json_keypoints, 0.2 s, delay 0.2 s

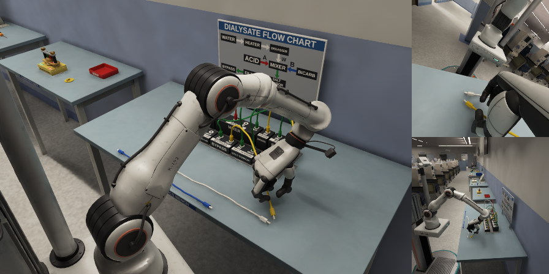R 544 10 47, -1 -4 -100, -97 23 0, 9, tips 24 45 154, 25 89 156, 9 62 106, -14 58 94, -30 55 85. Base. Camera -34 -521 836, 44 69 -57, 82 -56 -5
{"arm": {"points": [545.9, 14.0, 167.0, 558.5, 6.2, 47.1, 530.4, 12.8, 47.2], "thumb": [24.1, 45.1, 154.5], "index": [25.0, 88.7, 156.3], "middle": [8.8, 61.9, 105.8], "ring": [-13.8, 57.6, 93.8], "little": [-30.1, 55.3, 84.9]}, "base": [0.0, 0.0, 0.000]}

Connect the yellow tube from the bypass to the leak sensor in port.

{"arm": {"points": [545.0, 17.7, 153.7, 557.8, 10.1, 33.7, 529.6, 16.6, 33.8], "thumb": [24.3, 44.4, 154.4], "index": [24.8, 88.2, 156.1], "middle": [8.6, 61.9, 105.3], "ring": [-13.9, 57.6, 93.3], "little": [-29.7, 55.2, 84.9]}, "base": [0.1, 0.0, 0.000]}
